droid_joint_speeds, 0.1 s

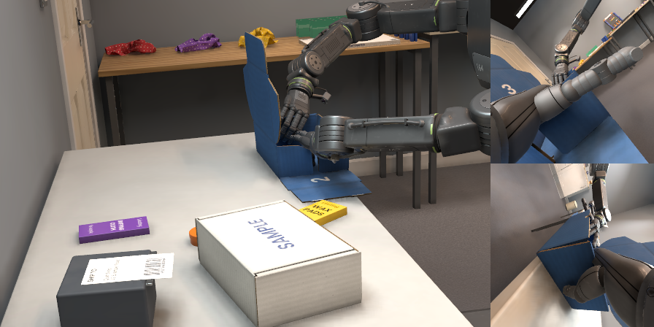R joints 87 49 -104 97 114 -24 -73, 571 -112 824, 50 14 -85, -5 99 14, 5, tips 11 29 104, 17 46 104, 4 48 104, -11 49 102, -25 50 92. L joints 61 43 -73 82 134 -50 -76, 536 74 810, 2 -48 -87, -8 87 -48, 37, tips 103 -2 27, 17 -52 105, 1 -51 106, -15 -122 82, -34 -103 72. Torso joints 610. Base. Camera 829 1513 1270, -9 -95 -29, -99 11 -7

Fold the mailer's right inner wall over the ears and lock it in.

[0.06, -0.05, -0.13, -0.03, 0.10, 0.09, -0.07, 1.00, 0.000, 0.000, 0.000, 0.000, 0.000, 0.000, -0.001, 0.013, 0.002, 0.000, 0.000, 0.000, 0.006, 0.016, 0.001, 0.00, -0.01, 0.00, -0.02, 0.00, -0.01, -0.01, 0.54, 0.000, 0.000, 0.000, 0.000, 0.000, 0.000, 0.000, 0.000, 0.000, 0.000, 0.000, 0.000, 0.000, 0.000, 0.000, 0.001, 0.000, 0.000, 0.00]
